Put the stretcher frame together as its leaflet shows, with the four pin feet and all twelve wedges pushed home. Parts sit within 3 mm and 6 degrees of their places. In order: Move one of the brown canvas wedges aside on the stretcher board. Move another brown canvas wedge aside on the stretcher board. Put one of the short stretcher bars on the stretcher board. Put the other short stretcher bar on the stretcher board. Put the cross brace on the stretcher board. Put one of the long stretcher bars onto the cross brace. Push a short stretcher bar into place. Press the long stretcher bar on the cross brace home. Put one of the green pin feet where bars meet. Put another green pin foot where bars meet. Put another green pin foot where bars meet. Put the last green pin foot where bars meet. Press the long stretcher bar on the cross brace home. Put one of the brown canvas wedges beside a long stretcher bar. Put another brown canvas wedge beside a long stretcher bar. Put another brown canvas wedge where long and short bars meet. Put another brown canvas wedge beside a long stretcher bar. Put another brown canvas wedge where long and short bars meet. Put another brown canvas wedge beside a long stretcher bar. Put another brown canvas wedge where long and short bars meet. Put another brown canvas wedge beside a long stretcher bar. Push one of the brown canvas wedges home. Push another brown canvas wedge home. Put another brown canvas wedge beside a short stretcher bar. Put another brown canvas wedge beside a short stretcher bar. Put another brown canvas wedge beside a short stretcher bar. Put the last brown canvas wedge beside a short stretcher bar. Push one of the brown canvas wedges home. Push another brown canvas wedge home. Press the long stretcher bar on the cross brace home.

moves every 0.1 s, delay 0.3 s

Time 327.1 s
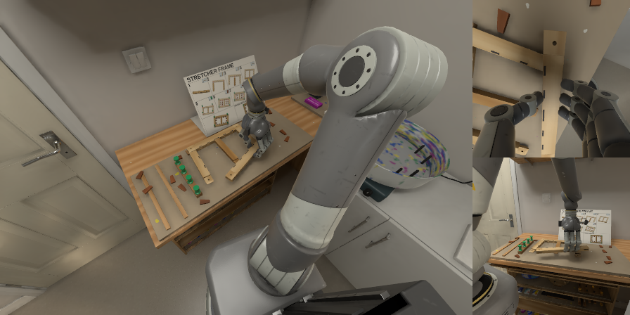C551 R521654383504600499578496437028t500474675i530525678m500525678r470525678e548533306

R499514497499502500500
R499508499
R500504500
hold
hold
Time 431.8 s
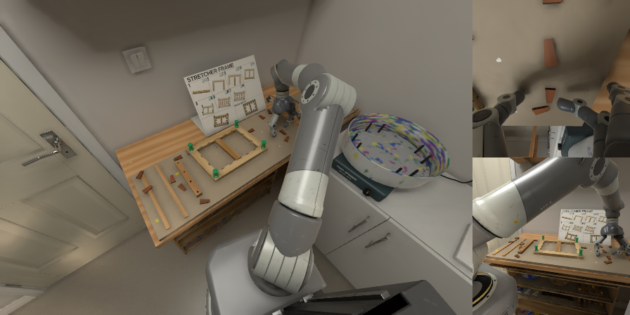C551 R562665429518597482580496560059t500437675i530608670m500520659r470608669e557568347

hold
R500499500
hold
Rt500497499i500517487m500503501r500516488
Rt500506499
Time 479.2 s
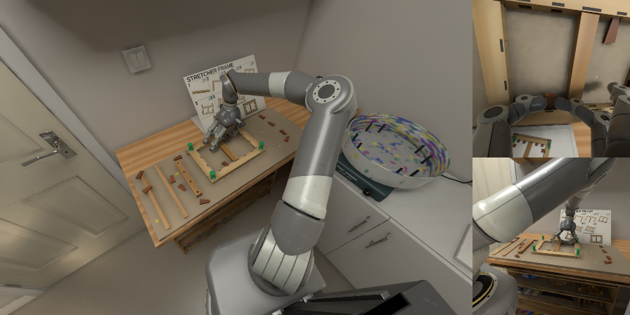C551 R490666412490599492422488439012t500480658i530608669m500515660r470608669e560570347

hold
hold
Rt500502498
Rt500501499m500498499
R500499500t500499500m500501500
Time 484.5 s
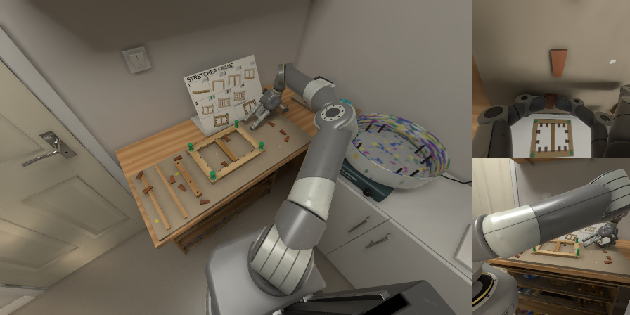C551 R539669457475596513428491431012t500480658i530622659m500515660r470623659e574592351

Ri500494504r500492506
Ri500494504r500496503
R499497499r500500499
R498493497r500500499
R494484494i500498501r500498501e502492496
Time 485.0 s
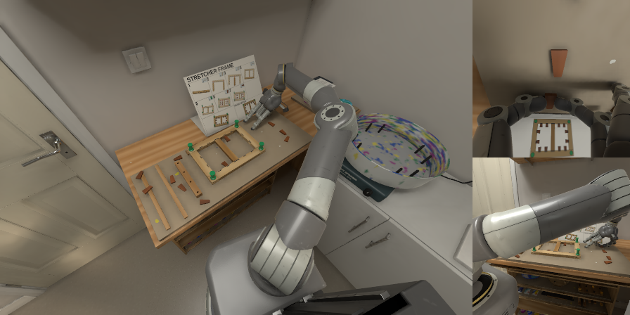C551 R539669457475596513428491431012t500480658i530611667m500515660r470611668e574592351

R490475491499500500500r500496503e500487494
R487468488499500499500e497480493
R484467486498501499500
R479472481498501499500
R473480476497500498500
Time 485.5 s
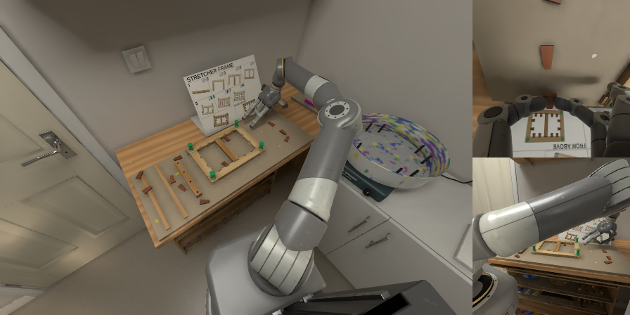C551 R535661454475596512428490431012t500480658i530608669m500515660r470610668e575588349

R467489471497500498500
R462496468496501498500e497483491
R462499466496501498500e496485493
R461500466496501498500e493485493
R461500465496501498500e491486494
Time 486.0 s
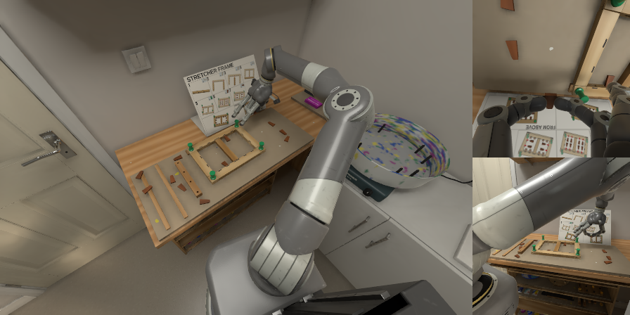C551 R521650441479597509427490433012t500480658i530608669m500515660r470608670e573575344

R460499465496501498500e490487496
R461499465496501498500
R461500466496501498500
R461500466496501498500
R461500466496501498500
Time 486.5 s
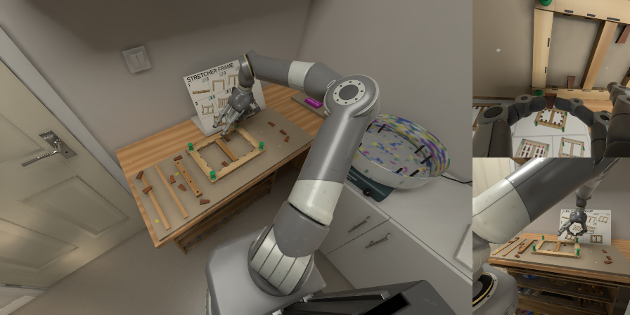C551 R498650419484599503424489436012t500480658i530608669m500515660r470608670e567565340

R461500466496501499500e485494502
R463502467496501499500e485497504
R468508471497501498500e485499506
R472515475497501498500
R477522480
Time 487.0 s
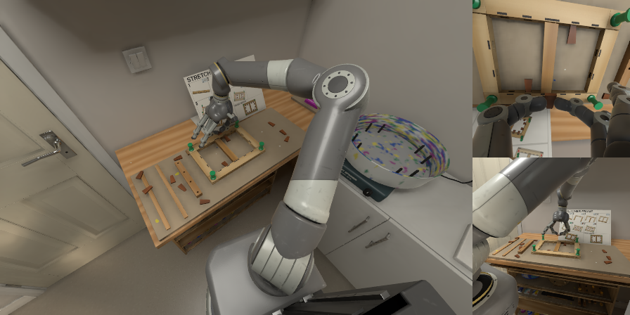C551 R478650402487599497422488438012t500480658i530608669m500515660r470608670e560560339

R483525485498500500500
R488520489
R492514493
R496507496500500500500
R498503498
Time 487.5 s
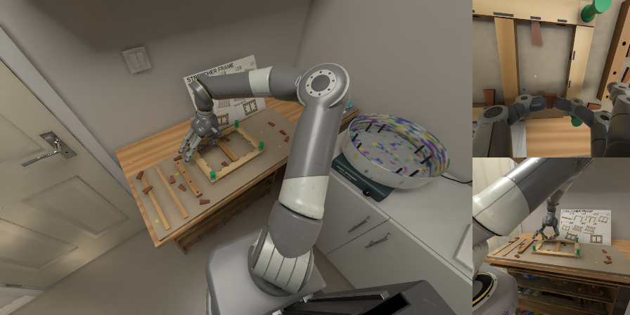C551 R466660390490599493421488439012t500480658i530608669m500515660r470608670e552562344

hold
hold
hold
R500502501500499500500
R499504502500498500500
R498506503500497500500
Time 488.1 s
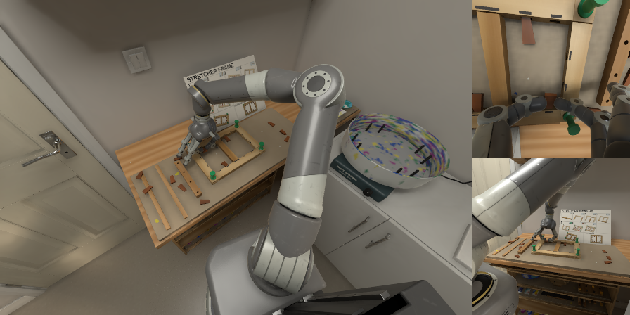C551 R464663389490599493421488440012t500480658i530608669m500515660r470608670e551563345

R497506503500497500500
R497504504500498500500
R497502505
R497501505
R498501503
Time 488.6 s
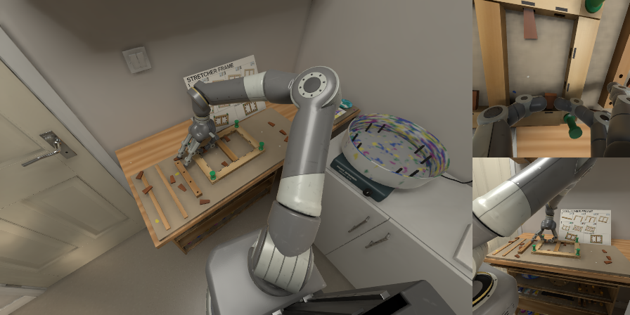C551 R463666390490599492424488436012t500480658i530608669m500515660r470608670e550565347

R499501501
hold
hold
R499499500t500502499m500497499
Rt500501500m500499500
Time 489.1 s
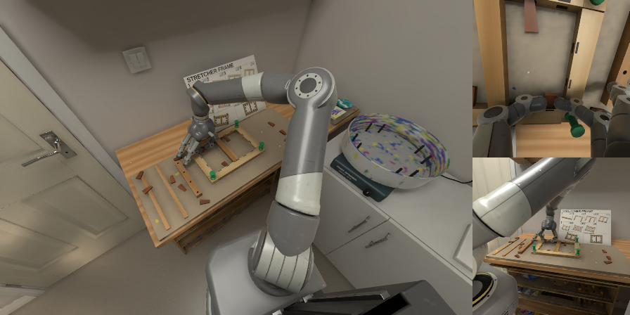C551 R462666392490599492424488436012t500480658i530608669m500515661r470608670e548566348

R500498500t500499500m500501500
R500498500t500497500m500502500
R499497499500499500500t500496500m500504500
R497494497499497500500t500495500i500507495m500507500r500507495
R493486493499493499500i500512492m500506499r500512492
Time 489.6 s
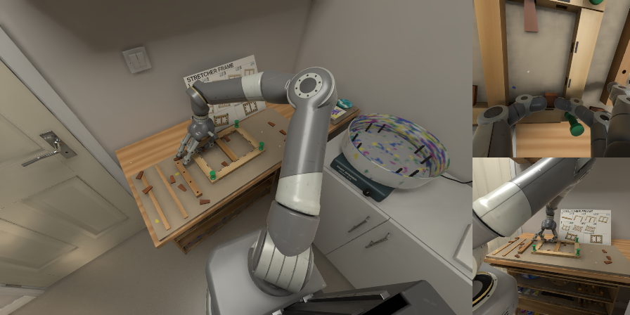C551 R462666392490599492424488436012t500480658i530608669m500515661r470608670e548566348

R488479488499488499500i500511492r500513490e491495498
R480478480498482498500i500509493r500509493e483495500
R474482474498475496500i500506495r500505495e473496501
R466489467498468495500r500503497e463497503
R461495461498464494500t500501500e456500504
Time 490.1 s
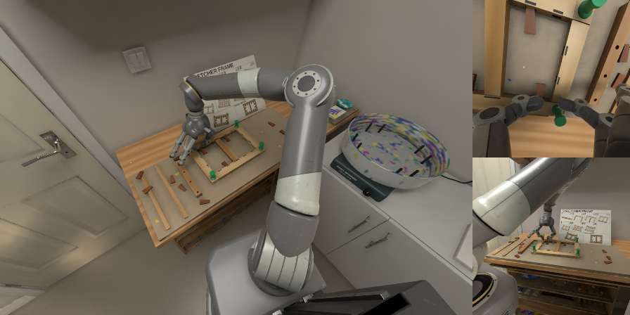C551 R456658386494599489437487423025t500475658i530620661m500523660r470621660e544564347

R458498458499461493500i500501499e450500502
R457500457500461494500e447501498
R458500457501461494500e447500493
R459500457502461494500e447500489
R460502458503462494500e450500486
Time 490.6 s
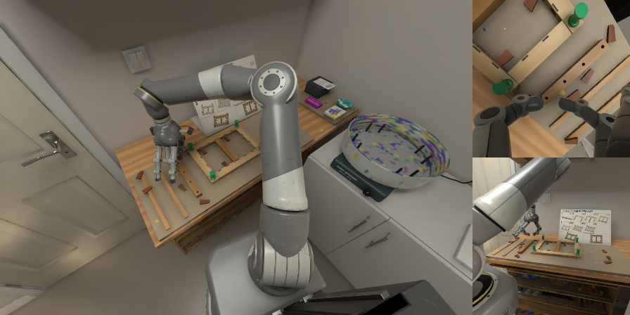C551 R438654367511599488492489401024t500475658i530624657m500523660r470624657e525563348

R462505460503463495500e454501485
R469509466503469496500e462503487
R476514473503476498500
R484514482502484499500
R491511490501491500500
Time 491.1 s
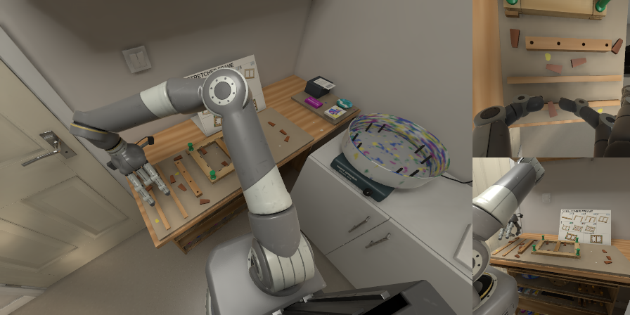C551 R417656345525597506559490420024t500476658i530624657m500523660r470624657e497563342

R496506495500496500500
R499502498
hold
hold
hold
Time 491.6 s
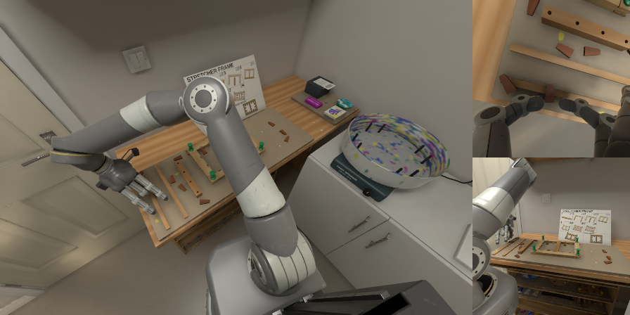C551 R410661338525596514575490435024t500476658i530624657m500523660r470624657e487566339

R500503500
R500507500
R500512500
R500513500
R500510500
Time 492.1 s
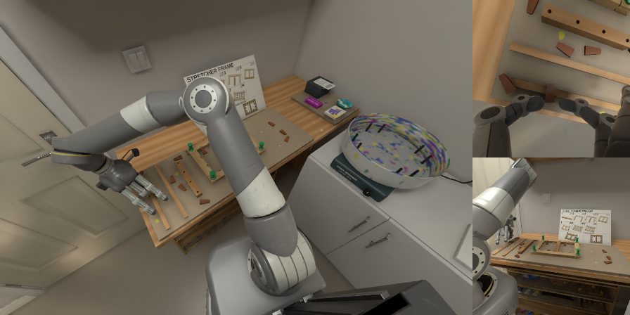C551 R410662338525596514575490435024t500476658i530624657m500523660r470624657e487566339

R500505500
hold
R500500500
Rt500504500m500496500
Rt500505500m500495500
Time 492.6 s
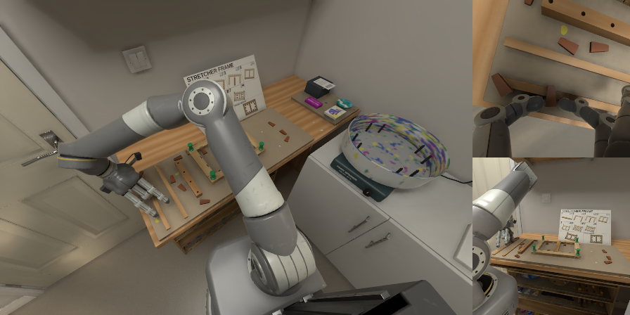C551 R410667338525596514575490435024t500476658i530624657m500523660r470624657e486568340

Rm500495500
Rt500504500m500495500
Rt500503500m500495500
Rt500503499m500495500
Rt500500499m500498499
Rt500501498i500495505m500497498r500496504
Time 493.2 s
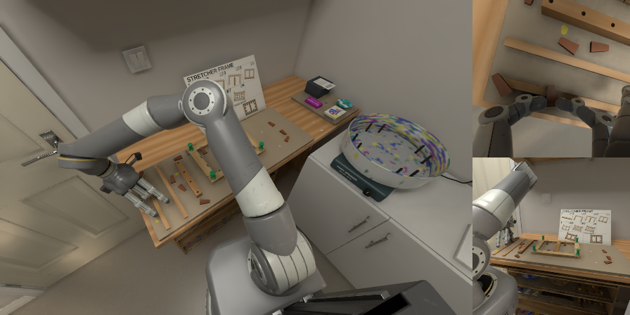C551 R410667338525596514575490435013t500481659i530624657m500516660r470624657e486568340

Ri500493506m500497497r500494505
Rt500503499i500493506m500496498r500493506
Rt500503499i500494505r500492506
Ri500494504r500492506
hold
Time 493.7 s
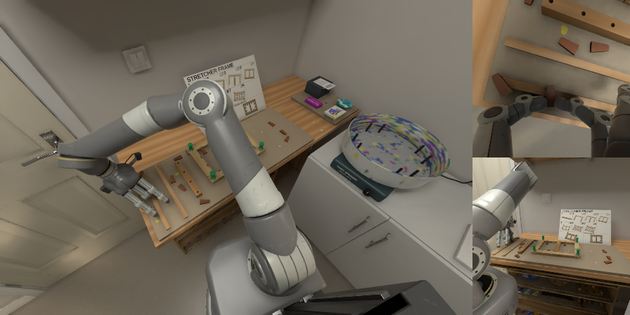C551 R410667338525596514575490435012t500480658i530619662m500516660r470620661e486568340

Rr500495503
R503499501500502501500i500495503r500496502
R507497503500505501500
R516494508499511501500e517498508
R524491512498518502500
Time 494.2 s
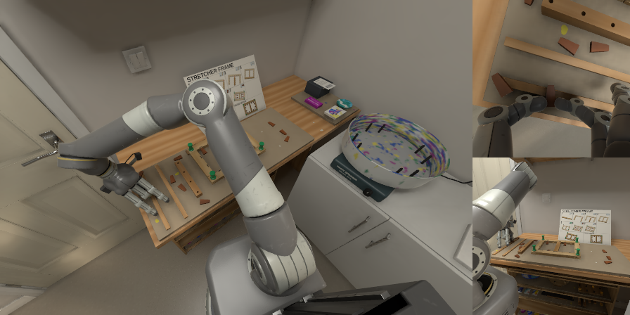C551 R411667338524596514574490434012t500481658i530611667m500516660r470609669e487568340

R532488516497524503500
R537486518497527503500
R540488519497530503500e549492510
R543491520497532504500e554495509
R546495522497534505500
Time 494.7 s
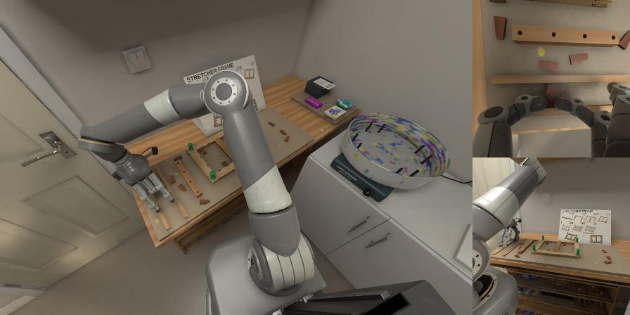C551 R422663344523597504551491415012t500481658i530608669m500516660r470608669e498565344

R548498522498535505500
R549499522499536505500e561494495
R549500522500536505500e561496490
R549501522501536505500
R547501521501535505500
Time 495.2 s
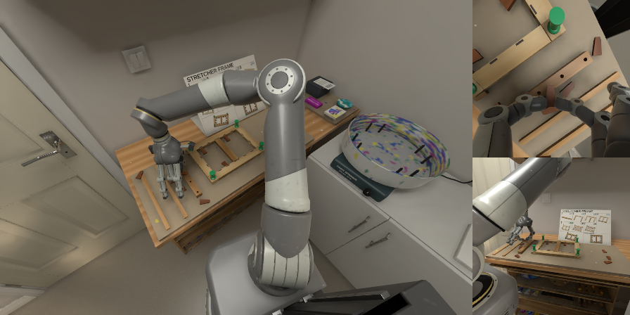C551 R447659355511599488491489401012t500481658i530608669m500516660r470608669e528561347

R543504519501532504500
R537507516502528503500e537498481
R527508511502520502500e526500486
R517507507501511501500e515499491
R508504504500505500500
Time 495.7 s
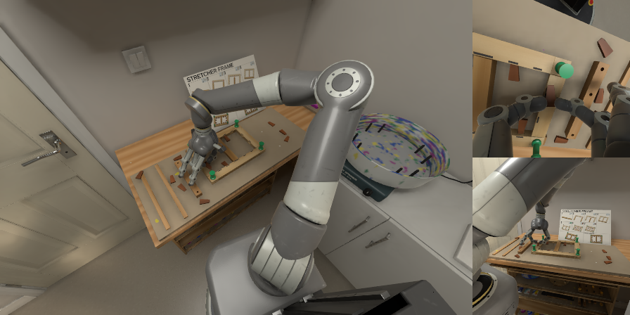C551 R473661367492599490429488431012t500481658i530608669m500516660r470608669e562558335

hold
R501500500501500500500
R500500500501500500500
hold
hold
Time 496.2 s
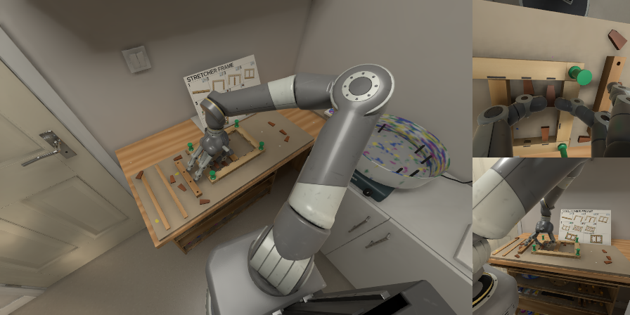C551 R478663370490599492422487439012t500481658i530608669m500516660r470608669e566557333

hold
hold
R501502499
R502505498
R502506496
R503505495
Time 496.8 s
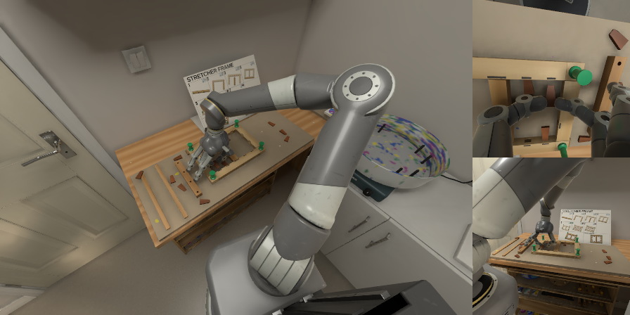C551 R478663369490599493422488439012t500481658i530608669m500516660r470608669e566557333

R504504495
R504502495
R503501496
R502501497
R501501498
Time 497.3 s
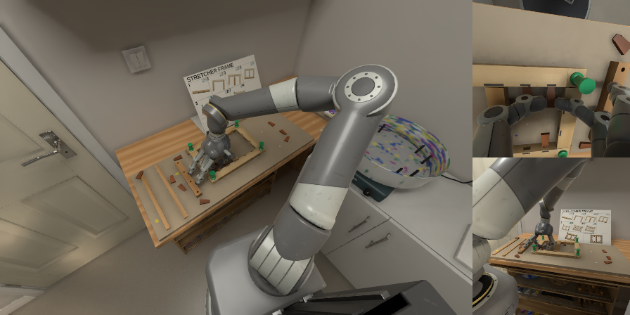C551 R480666367490599493422488439012t500481658i530608669m500515660r470608669e567557332

hold
hold
R501500499
hold
R501501498
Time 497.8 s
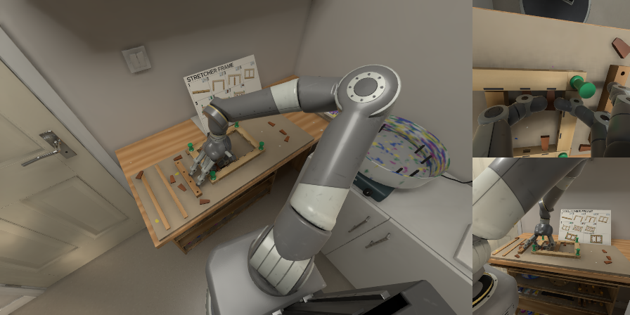C551 R480666366490599493422488439011t500481658i530608669m500515660r470608669e568557332

R501501498
hold
hold
hold
R500499501
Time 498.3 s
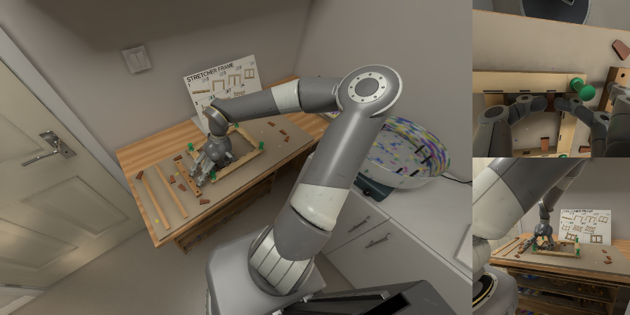C551 R481667365490599493422488439010t500481658i530608669m500514660r470608669e568557331

R499499502
R496498505
R495497507
R495496507
R495494506
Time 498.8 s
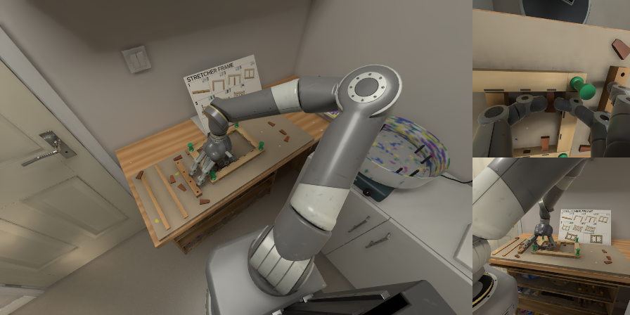C551 R480666366490599493422488439010t500481658i530608669m500514660r470608669e568557331

R497494504
R498495502
R499497501
hold
hold
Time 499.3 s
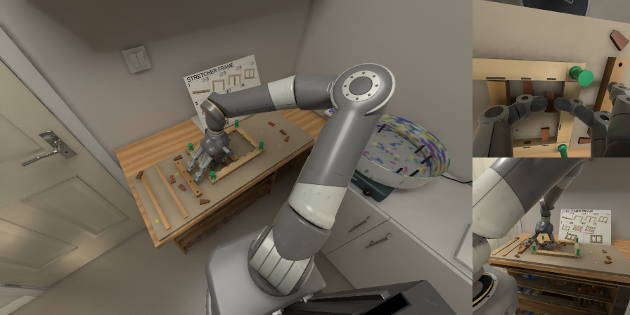C551 R478663369490599493422488439010t500481658i530608669m500514660r470608669e566557333

hold
R503498500
R507496501499499500500
R516490502498497499500
R525485503497495497500e511497490
R531482504497495497500
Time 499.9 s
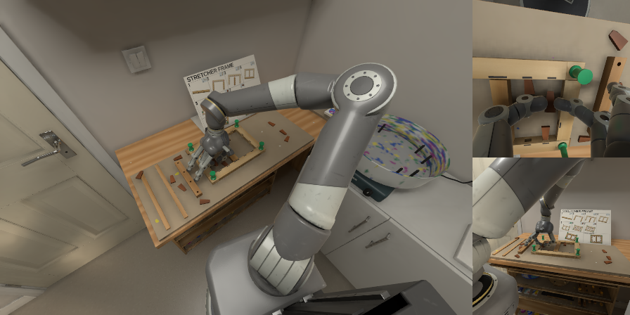C551 R479662370490599492422487438010t500481658i530608669m500514660r470608669e567557332

R535482505496494496500
R539485505496493495500
R541490506496493495500
R545495507496493495500e507498491
R546500506495492494500e506499493
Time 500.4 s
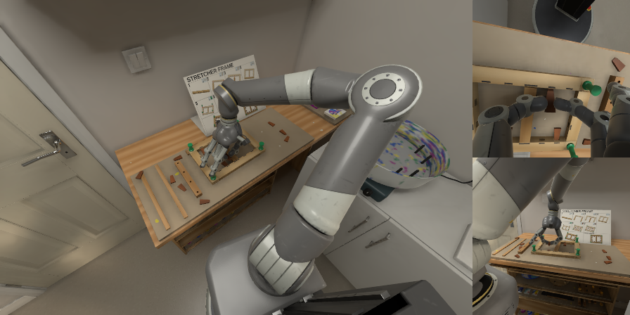C551 R497653372497599486429488431010t500481658i530608669m500514660r470608669e573554324

R544505506496492494500e504500496
R540510506497493494500
R536516505497494495500
R531521504497494495500
R528523504498495495500
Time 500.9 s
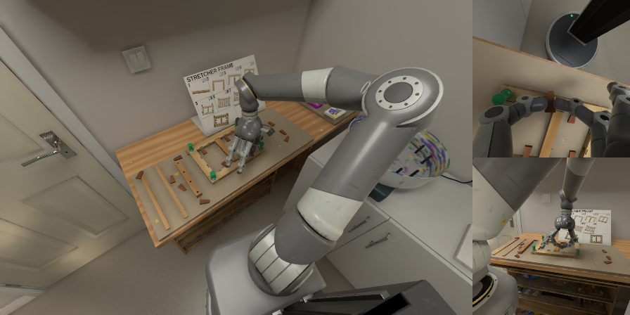C551 R519653375507598480438489423010t500481658i530608669m500514660r470608669e576553320

R526522503498496496500
R521518502499496497500e505508505
R514512502500497498500
R507506501
R503502501500500499500
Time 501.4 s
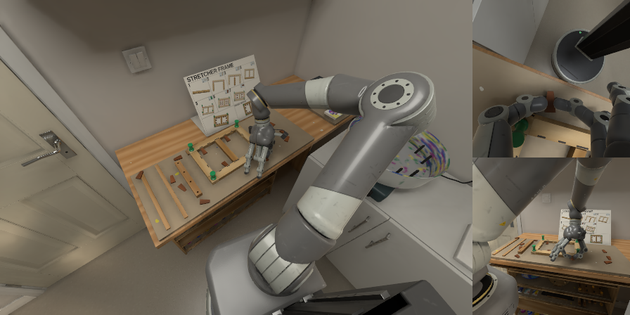C551 R535665377516596476444489418010t500481658i530608669m500514660r470608669e578556322

hold
R500500500
hold
hold
R500502500
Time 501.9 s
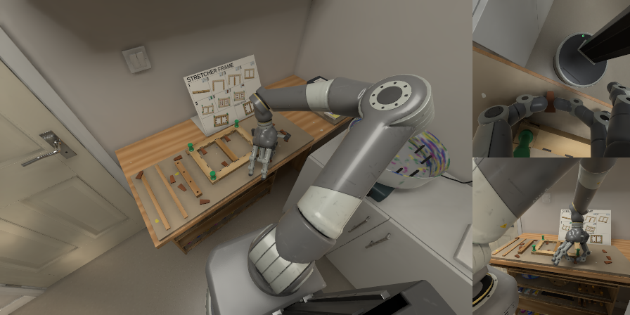C551 R538667377518595476446490417010t500481658i530608669m500514660r470608669e579558323

R500504500
R499505500
R499505500
hold
hold
hold
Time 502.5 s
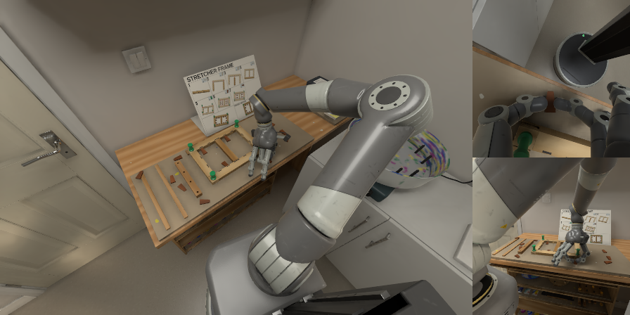C551 R538669377518595476446490417010t500481658i530608669m500514660r470608669e579558324

R500500500t500501499m500498499
R500499500t500500501m500499500
Rt500498500m500502500
R500499500t500497500m500503500
R499497500t500495500m500505500
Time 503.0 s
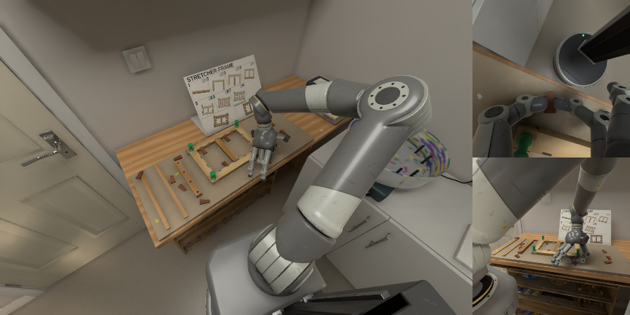C551 R538669377518595476446489417010t500481658i530608669m500514660r470609669e579559324

R498495501t500495500i500505497m500506500r500505497
R496492502501499500500i500510493m500505500r500510493
R495490503501499501500i500512491r500511492
R496491502i500510492r500510493
R497494502i500507494r500507495
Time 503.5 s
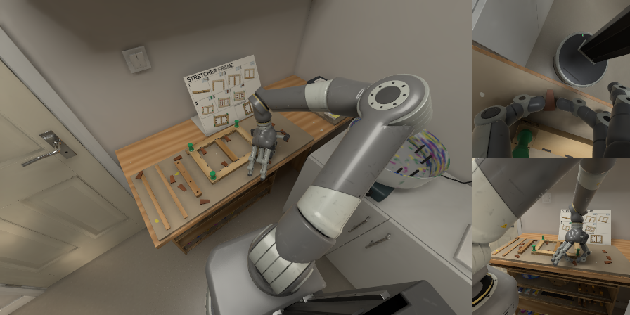C551 R537667378518595476446490416020t500476658i530611668m500520660r470611667e579558324

R498497501i500505496r500504497
hold
R500499500
hold
hold
